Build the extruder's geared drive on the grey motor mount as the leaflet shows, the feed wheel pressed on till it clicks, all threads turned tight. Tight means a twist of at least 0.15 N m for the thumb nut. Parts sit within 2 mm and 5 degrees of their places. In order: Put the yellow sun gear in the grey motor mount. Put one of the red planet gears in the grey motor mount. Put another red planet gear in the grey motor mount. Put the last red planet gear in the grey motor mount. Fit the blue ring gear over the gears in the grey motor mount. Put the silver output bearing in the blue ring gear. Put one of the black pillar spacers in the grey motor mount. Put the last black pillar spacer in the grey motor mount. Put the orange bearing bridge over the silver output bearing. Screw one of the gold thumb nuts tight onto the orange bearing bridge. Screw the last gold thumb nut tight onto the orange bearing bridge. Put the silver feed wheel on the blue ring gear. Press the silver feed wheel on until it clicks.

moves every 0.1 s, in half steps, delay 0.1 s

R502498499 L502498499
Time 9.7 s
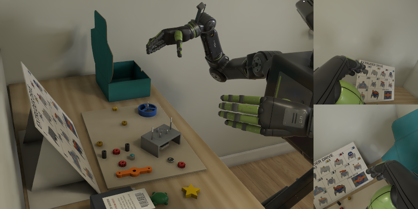C528 R513613561471548417405491529096t515488623i521606624m504606625r487607622l472604602e581655626 L554591424451536580586533538096t515512623i521394624m504394625r487393622l472396602e612658395

R502494499 L502496499
R502486499e500488500 L500486500e500488500
R500474500e502476499 L500474500e501474502
R500462500e502464499 L502462499e501464502
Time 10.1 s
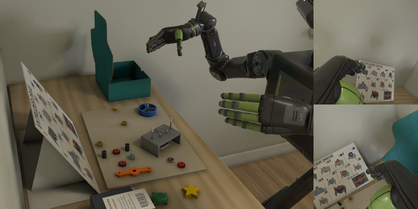C528 R513611561471548417405491529096t515488623i521606624m504606625r487607622l472604602e581654626 L554589424451536580586533538096t515512623i521394624m504394625r487393622l472396602e612657395

R502452499e498454501 L502454499e499456498
R502446499e496448505 L502448499e497450495
R502452499e498454504 L502452499e498454497
R500458500e500460500 L502458499e500460500
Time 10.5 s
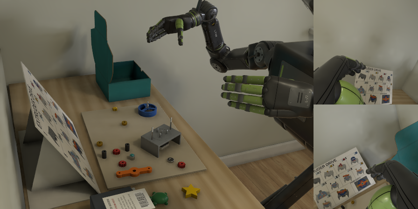C528 R513600561471548417405491529096t515488623i521606624m504606625r487607622l472604602e581642627 L554577424451536580586533538096t515512623i521394624m504394625r487393622l472396602e611644394

R500458500e500462500 L502458499e501460502
R502458499e500460500 L502458499e500460500
R502460499e500462500 L500462500e500462500
R502460499e500462500 L502460499e500462500
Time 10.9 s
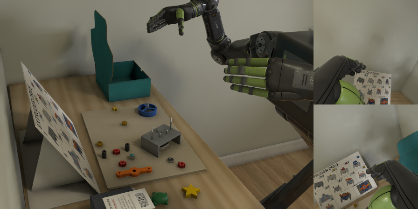C528 R513591561471548417405491529096t515488623i521606624m504606625r487607622l472604602e581633627 L554569424451536580586533538096t515512623i521394624m504394625r487393622l472396602e611636394

R502458499e500460500 L502458499e500460500
R502458499e500460500 L502458499e500460500
R502460499e502464499 L503462501e501464502
R503458501e502462499 L503458501e501460502
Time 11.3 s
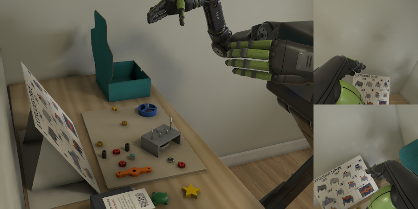C528 R513582561471548417405491529096t515488623i521606624m504606625r487607622l472604602e581624627 L554560424451536580586533538096t515512623i521394624m504394625r487393622l472396602e611627394

R503456501e500458500 L502456499e500458500
R502458499e500460500 L502458499e500460500
R502464499e502468496 L503466501e502468503
R503474501e504478495 L503476501e504478507
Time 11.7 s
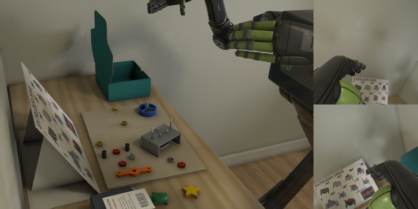C528 R513574561471548417405491529096t515488623i521606624m504606625r487607622l472604602e581617627 L554552424451536580586533538096t515512623i521394624m504394625r487393622l472396602e611620394

L503488501
hold
L504498500
hold
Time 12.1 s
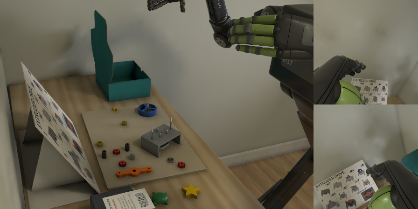C528 R513573561471548417405491529096t515488623i521606624m504606625r487607622l472604602e581615626 L554550424451536580586533538096t515512623i521394624m504394625r487393622l472396602e612617395

hold
hold
B501495500
B502483500
R500498504 B504470500
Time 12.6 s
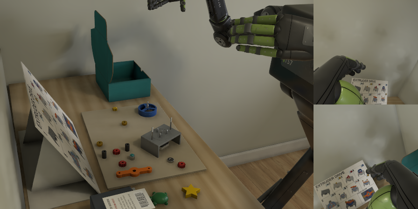C528 R513572562471548418405491529096t515488623i521606624m504606625r487607622l472604602e581615627 L554550424451535580586533538096t515512623i521394624m504394625r487393622l472396602e611617395

B506459500
L495494518 B507451499
B507447499
B507448500
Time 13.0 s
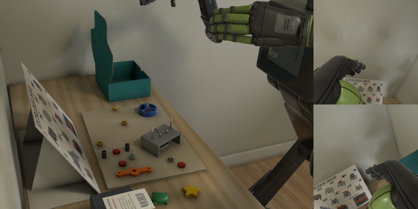C528 R504573580470548417405491529096t515488623i521606624m504606625r487607622l472604602e574615642 L545550443451536580586533538096t515512623i521394624m504394625r487393622l472396602e604617410

B507452500
B505460500
B504472500
B502485500
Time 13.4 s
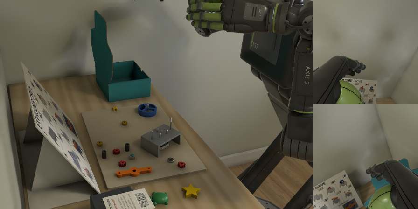C528 R494573600471548417405492529096t515488623i521606624m504606625r487607622l472604602e563614664 L535550462451536580586533538096t515512623i521394624m504394625r487393622l472396602e593617432

hold
hold
hold
hold
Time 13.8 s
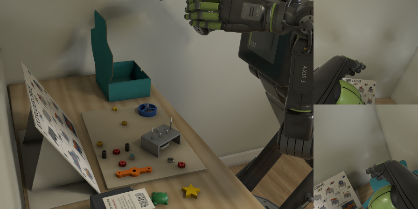C528 R495572598470548418405491529096t515488623i521606624m504606625r487607622l472604602e563614665 L536550461451535580586533538096t515512623i521394624m504394625r487393622l472396602e593617433

hold
hold
hold
hold
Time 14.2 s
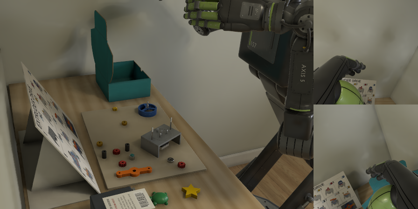C528 R494573600471548417405491529096t515488623i521606624m504606625r487607622l472604602e563615664 L535550462451536580586533538096t515512623i521394624m504394625r487393622l472396602e593617433

hold
hold
Lm500501500
Li498500500m500515500r500508501l500501501
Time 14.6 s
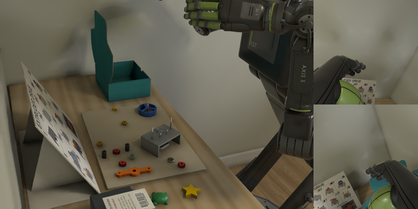C528 R494572599471548417405491529096t515488623i521606624m504606625r487607622l472604602e563615664 L535550462451536580586533538096t515512623i521394624m504394625r487393622l472396602e593617433

Li496500500m500547485r500538496l502520507
Li495500500m501555465r502563471l505552498
Lm502541453r502553450l507562471
Li498500500m502517465r502526452l505540452
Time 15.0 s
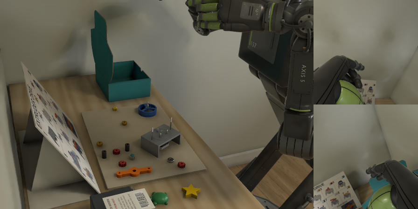C528 R494572599471548417405491529096t515488623i521606624m504606625r487607622l472604602e563615664 L535550462451536580586533538073t515512623i516396624m505452592r489456594l477449599e593617433

Lr501504473l502513464
Lm501501495l500500483
hold
L502508496492502495500t500489501i500511501m500500499r500500499l500499497
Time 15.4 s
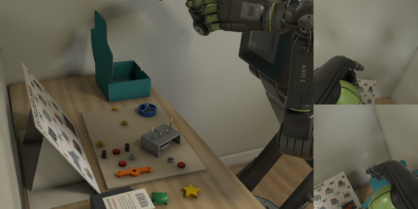C528 R494572599471548417405491529096t515488623i521606624m504606625r487607622l472604602e563615664 L535550462451536580586533538072t515512623i515395624m506456575r490460567l478462562e593617433

L502526492481506488500
L503538486473508484500t500486501i500513501
L504542483470508483500t500488500i500513500
L503544486469510484500t500487500i500513500
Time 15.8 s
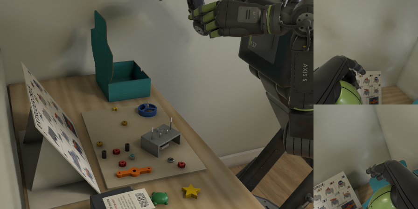C528 R494572599471548417405491529096t515488623i521606624m504606625r487607622l472604602e563615664 L535557460459552575591530529051t515499624i515408625m506456574r490460566l478461560e595615430

L503544486467510485500t500487500i500512500l501500500
L503544486467510485500t500488500i500505500
L501544487467512485500t500497500i500505500e529478479
L501544487466512488500t500498500i500504500e534478479
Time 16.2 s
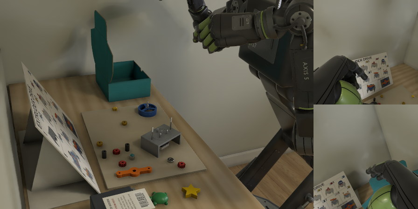C528 R494572599471548417405491529096t515488623i521606624m504606625r487607622l472604602e563615664 L536568456471573563596525515029t515483625i516422625m506456574r490460566l479461560e599611427

L503544486468512490500t500498500
L503546486469512491500t500491499i500509499m500500499r500500499l500500499e515488490
L501544487468512494500t500498500i500501500m499500500r500500499e525484487
L501546487468514494500t501489498i501511498m500500499r500500499l500500499e529486486
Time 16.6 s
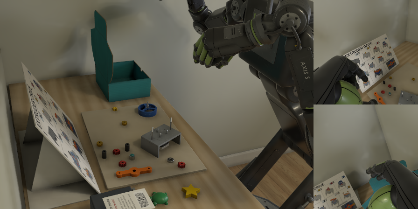C528 R494572599471548417405491529096t515488623i521606624m504606625r487607622l472604602e563615664 L536579453483588545598519501021t515479624i516429625m506456574r490460566l479461559e604608423

L504546488468514494500t500503500i500497500m500500501r500500501l500501500
L504546488467514497500r500500501l500500501
L502546489468514499500t499506501i499493501
L502546489468516499500
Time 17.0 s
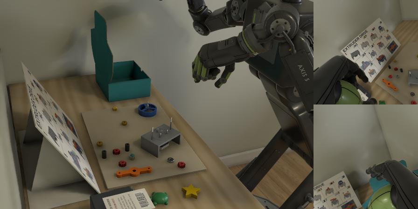C528 R494572599471548417405491529096t515488623i521606624m504606625r487607622l472604602e563615664 L536590449490597523598514486023t515480624i516427625m506456574r490460566l478461560e609606422

L504546488469516500500
L504548488471516502500
L505548490471516502500
L505548490472518504500
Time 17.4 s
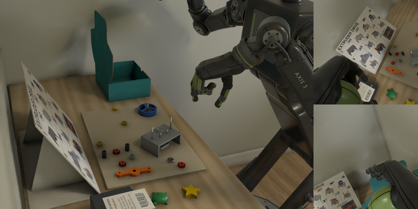C528 R494572599471548417405491529096t515488623i521606624m504606625r487607622l472604602e563615664 L536602445491600499595508470025t515481624i515426625m506456575r490460566l478461560e614608421

L505548490470518505500
L504550488471518507500
L504550488474518507500
L507548489475518509500
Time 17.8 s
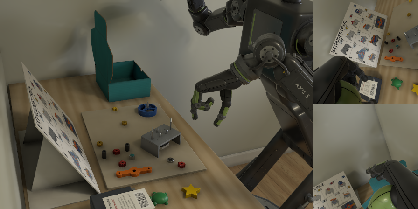C528 R494572599471548417405491529096t515488623i521606624m504606625r487607622l472604602e563614664 L537612442486597481590505457025t515481624i515426625m506456575r490460566l478461560e620611422

L507550489473518510500
L507552489474518512500e547520511
L507552489477520512500
L506554491479518511500
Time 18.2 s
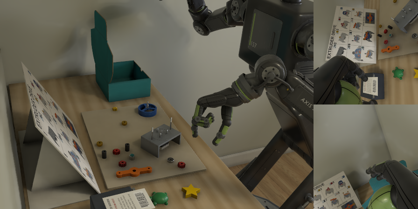C528 R494572599471548417405491529096t515488623i521606624m504606625r487607622l472604602e563615664 L537623439475590465583502444025t515481624i515426625m506456575r490460566l478461560e630614423

L506558494481514512500
L503562498488510507500
L502560499
L502546499
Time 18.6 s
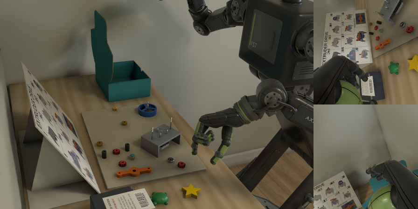C528 R495572599471548417405491529096t515488623i521606624m504606625r487607622l472604602e563615664 L538636438466584458577500437025t515481624i515426625m506456575r490460566l478461560e640619427

L500522500500500500500
hold
hold
hold
L503498501
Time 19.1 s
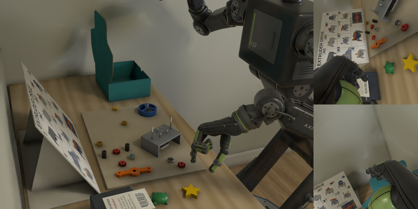C528 R494572599470548417405491529096t515488623i521606624m504606625r487607622l472604602e563614664 L538641438466584458577500437025t515481624i515426625m506456575r490460566l478461560e641621428

hold
Ri499500500m500493500r500499500
Ri497500500m500467494r500480501l501492504
Ri495500500m501445473r501448487l503463506
Ri495500500m502450457r502438457l507439486
Rm502473461r502459447l506447460
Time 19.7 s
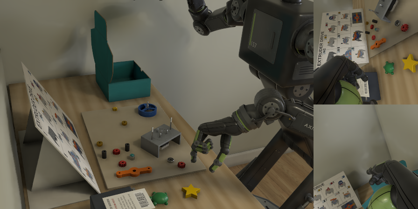C528 R494572599470548417405491529085t515488623i518605624m504571617r488581621l473591608e563614664 L538641438466584458577500437025t515481624i515426625m506456575r490460566l478461560e641621428

Rl504474456
Rm500498493r501499488l500496474
Rm500499495r500500498l500500492
Rr500500498l501500498
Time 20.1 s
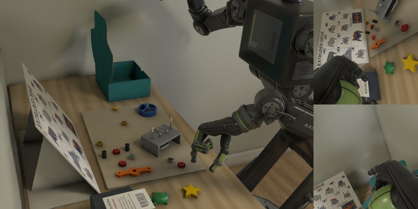C528 R495572599470548417405491529072t515488623i515605624m506544579r490540570l478538565e563615664 L538641438466584458577500437025t515481624i515426625m506456575r490460566l478461560e641621428

Rr500501497l500501497
R502498499m500500499r500500498l500501497
R503496493497498499500r500500498
R504492483490494499500l501500499
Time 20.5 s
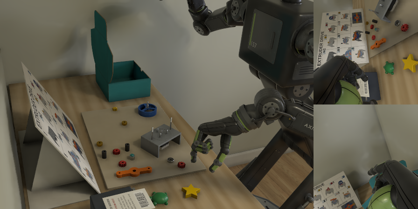C528 R495572599471548417405491529072t515488623i515605624m506543575r490540567l478539561e563614664 L538641438466584458577500437025t515481624i515426625m506456575r490460566l478461560e641621428

R505488471482488497500
R509482459474482493500
R514476451468478490500e491500496
R517468444459476488500e490502495
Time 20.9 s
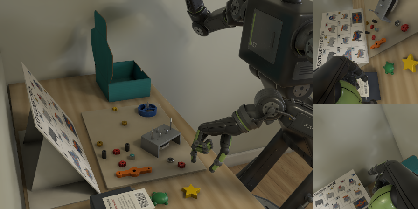C528 R496569591482535408402499519072t515488623i515605624m506543575r490540566l479539560e561615663 L538641438466584458577500437025t515481624i515426625m506456575r490460566l478461560e641621428

R522460441452472483500e486504490
R526450441443468477500e483504487
R525440446437464471500e480504487
R522434453433462465500e477504486
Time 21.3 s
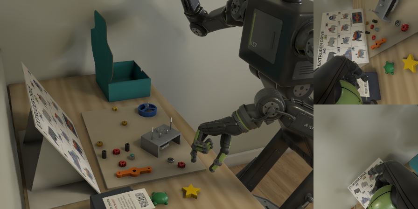C528 R501560580502504400401514498072t515488623i515605624m506543575r490540566l479539560e558615662 L538641438466584458577500437025t515481624i515426625m506456575r490460566l478461560e641621428

R517428463427460456500e476504484
R507426477424460447500e475504483
R491426489421458439500e472500482
R472434501420458430500e472500482
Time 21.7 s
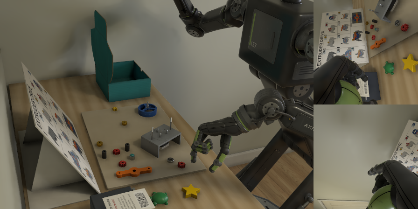C528 R505540572522441422420535451072t515488623i515605624m506543575r490540566l479539560e551615658 L537641438466584458577500437025t515481624i515426625m506456575r490460566l478461560e641621428

R447450510421460420500e473500479
R425470512424460413500e471496480
R408494508425462408500
R405520496428464406500
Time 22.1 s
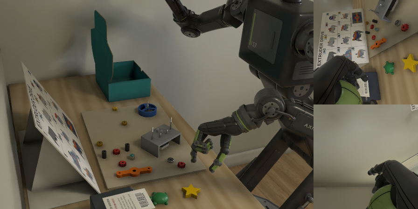C528 R493530575494406466458533416072t515488623i515605624m506543575r490540566l479539560e546615654 L537641438466584458577500437025t515481624i515426625m506456575r490460566l478461560e641621428

R425540474436462406500
R452556447443460406500e470488479
R474574429449462404500e468488475
R488594418458464404500e468486473
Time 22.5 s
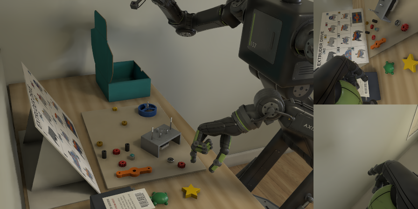C528 R474538570434425500499501400072t515488623i515605624m506543575r490540566l479539560e539613649 L537641438466584458577500437025t515481624i515426625m506456575r490460566l478461560e641621428

R503610415467470403500e471482476
R519622417477476403500e471480476
R536630425487484409500e472480478
R550632437495490413500e473478479
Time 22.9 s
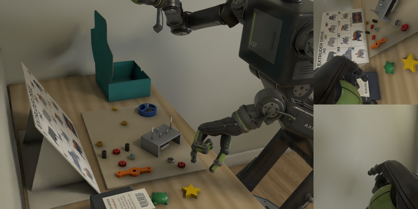C528 R474568549400497491509468406072t515488623i515605624m506543575r490540566l479539560e531609642 L537641437466584458577500437025t515481624i515426625m506456575r490460566l478461560e642621428

R562628452502494421500e477478482
R570620468509498428500e479478482
R573608485513502435500e481478481
R572596497519506443500e482480483
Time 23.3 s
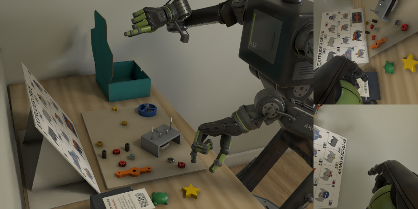C528 R486595540412547489496469405072t515488623i515605624m506543575r490540566l479539560e528606639 L537641437466584458577500437025t515481624i515426625m506456575r490460566l478461560e641621428

R566582508519508452500e485482484
R562566515519508459500e487484487
R552554519517508468500e489486490
R542542518516506476500e492488491
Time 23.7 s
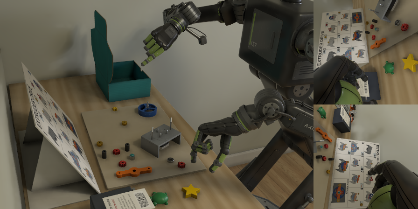C528 R501615541435576502482487403072t515488623i515605624m506543575r490540566l479539560e524602636 L537641437466584458577500437025t515481624i515426625m506456575r490460566l478461560e642621428

R531528516513504483500e493492493
R520516513510504489500e494494494
R510506508
R504500502
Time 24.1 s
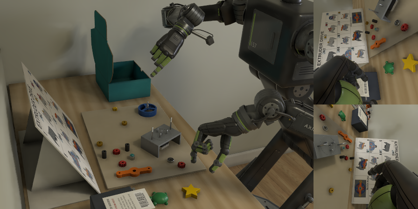C528 R508623545447584512477500403072t515488623i515605624m506543575r490540566l479539560e523600634 L538641437466584458577500437025t515481624i515426625m506456575r490460566l478461560e641621428

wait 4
R502498503
R502496503
R502496503
hold
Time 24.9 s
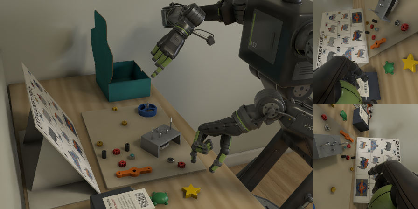C528 R509623545447584513477500403072t515488623i515605624m506543575r490540566l479539560e523600634 L537641437466584458577500437025t515481624i515426625m506456575r490460566l478461560e641621428

hold
R483508511500514500500
R462518519500530500500
R453522523500536500500
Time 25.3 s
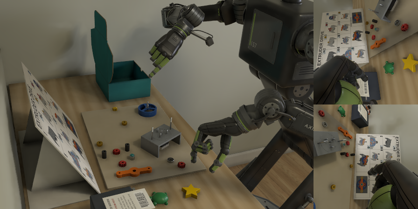C528 R506624547448584517470500405072t515488623i515605624m506543575r490540566l479539560e523601634 L538641437466584458577500437025t515481624i515426625m506456575r490460566l478461560e641621428

R453518523501536502500
R454516524501536502500
R452518525501538502500
R451518524501538502500
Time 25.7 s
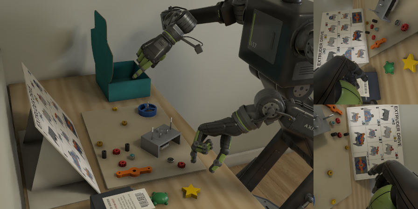C528 R494630553456583533441500419072t515488623i515605624m506543575r490540566l479539560e523604631 L537641437466584458577500437025t515481624i515426625m506456575r490460566l478461560e641621428

R451518524501536502500
R451518524501536502500
R451518524499538503500
R454518524499538503500
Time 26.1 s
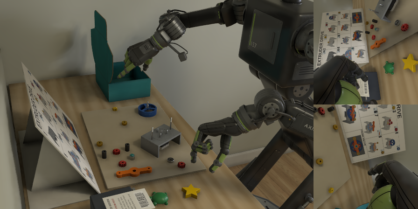C528 R483634558466583544421500439072t515488623i515605624m506543575r490540566l479539560e522606627 L537641437466584458577500437025t515481624i515426625m506456575r490460566l478461560e642621428

R454522524500536500500
R454526524500536500500
R456528521501536502500e492506469
R462534519501536502500e493508467
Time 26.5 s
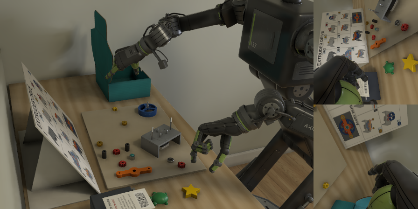C528 R473640563480583552407500463072t515488623i515605624m506543575r490540566l479539560e520608622 L537641437466584458577500437025t515481624i515426625m506456575r490460566l478461560e642621428

R469540515501534502500e496514467
R483550511501524502500
R494550506501514502500
R499530503
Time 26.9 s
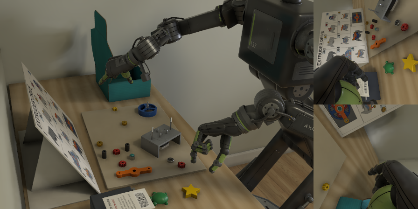C528 R469649565489582556402500480072t515488623i515605624m506543575r490540566l479539560e520611617 L537641437466584458577500437025t515481624i515426625m506456575r490460566l478461560e642621428

hold
hold
hold
R501518502t500508502i500486502
R498538501t500512502i500483502
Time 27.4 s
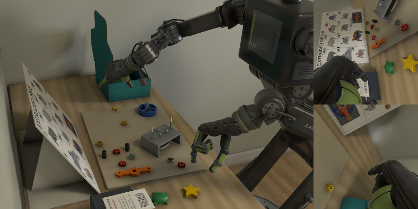C528 R469652565489582556402500482072t515488623i515605624m506543575r490540566l479539560e521613616 L538641437466584458577500437025t515481624i515426625m506456575r490460566l478461560e642621428

R497554499t500512501i500485501
R497558499t500511500i500489500
R498556501t500509500i500489500
R497548502t500510500i500489500
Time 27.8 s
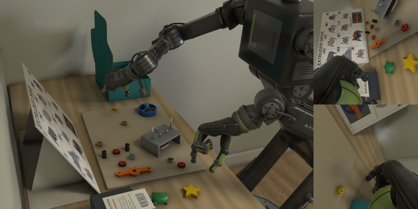C528 R468664564490582556402500482046t515503625i515585626m506543575r490540566l479539560e523619614 L537641437466584458577500437025t515481624i515426625m506456575r490460566l478461560e642621428

R498538501t500510500i500489500
R500528500t500509500i500495500e501504494
R501514502t500509500i500494500
R501502502t500509500
